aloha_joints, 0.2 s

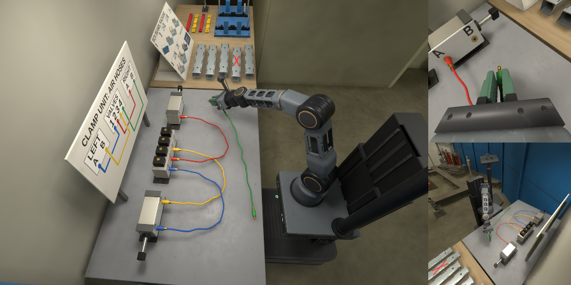R joints 43 19 102 73 11 103, 515 -383 97, 72 -42 -56, -53 -84 -5, 13. Torso joints 356. Base. Camera 467 439 924, 4 -57 -82, -100 -4 -2
[0.759, 0.328, 1.786, 1.277, 0.197, 1.800, 0.14, 0.356, 0.000, 0.000, 0.000]

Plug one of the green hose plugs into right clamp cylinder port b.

[0.770, 0.431, 1.640, 1.249, 0.341, 1.718, 0.00, 0.356, 0.000, 0.000, 0.000]
